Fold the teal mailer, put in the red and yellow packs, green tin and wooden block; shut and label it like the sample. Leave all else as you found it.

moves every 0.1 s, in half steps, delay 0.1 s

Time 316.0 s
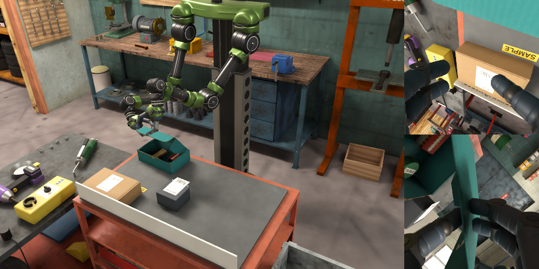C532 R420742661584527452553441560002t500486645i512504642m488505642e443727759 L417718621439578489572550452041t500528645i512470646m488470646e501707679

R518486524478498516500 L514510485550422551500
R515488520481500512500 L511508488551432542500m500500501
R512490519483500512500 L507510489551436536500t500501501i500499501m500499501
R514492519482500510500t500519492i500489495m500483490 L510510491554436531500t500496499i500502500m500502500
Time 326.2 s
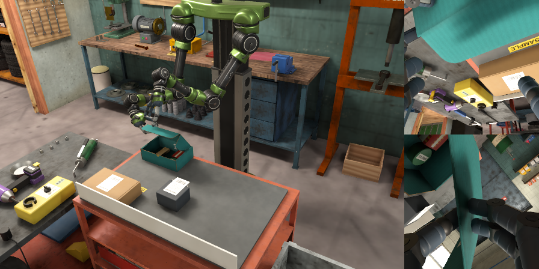C532 R423742665584528453554441561001t500485646i512504642m488504642e447728763 L422716647459590484532498405101t500560646i512441647m488441647e504715696

L508546550449580491500t500505499i500495499m500495499
L505554549449580491500t500506500i500494500m500494500
L503560547446580490500t500504500i500496500m500496500
L498568547446580488500t500505500i500495500m500495500
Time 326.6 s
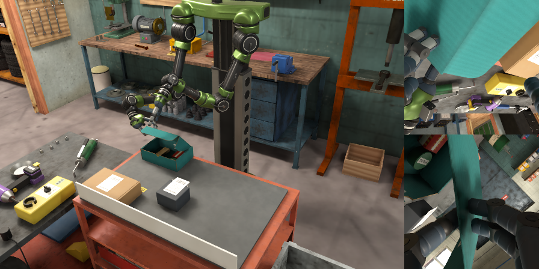C532 R422743664585527454551436558001t500485646i512504642m488504642e445727761 L423723654456587479488471405115t500566646i512434646m488435647e518724704

L496574545448574489500m500494499
L498556532460554494500t500503500
Lm500498500
hold
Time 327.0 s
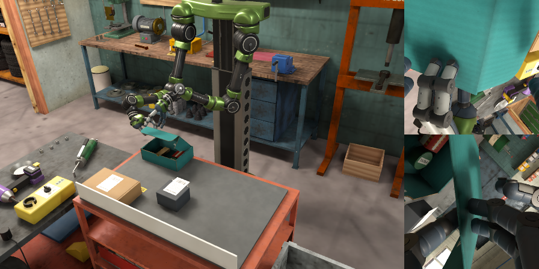C532 R422743664585527454551436558001t500485646i512504642m488504642e445727760 L422734661452584473453450427123t500571645i512431646m488431646e533730710

L501502502498504501500
Lm500501500
hold
hold
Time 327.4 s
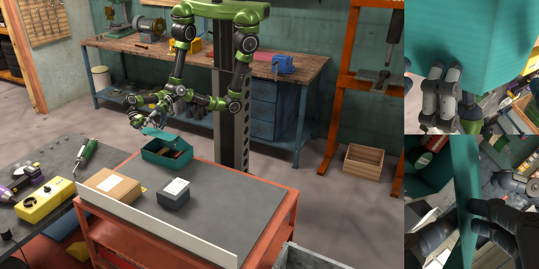C532 R422743664585527454551436558001t500485646i512504642m488504642e445727760 L422734661451583473451449429124t500571645i512431646m488431647e535730710

hold
hold
R502498499
L502498499
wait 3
L504506501498498501500t500498500i500501500m500501500
L506512500497496503500t500495501i500504501m500504501
L504520499495496504500t500497500i500503500m500502500
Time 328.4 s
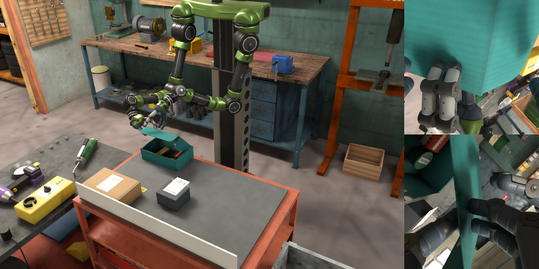C532 R422743664585527454551436557001t500485646i512504642m488504642e444727760 L422735661451583473452448429122t500570646i512431646m488431647e535730710

L501524497t500495501i500506501m500505501
L498526494497500503500t500498500i500502500m500502500
L498526494t500494501i500505501m500505501
R502500499502500499500i500486493m500478485 L499524492505500496500t500499499i500501499m500502499
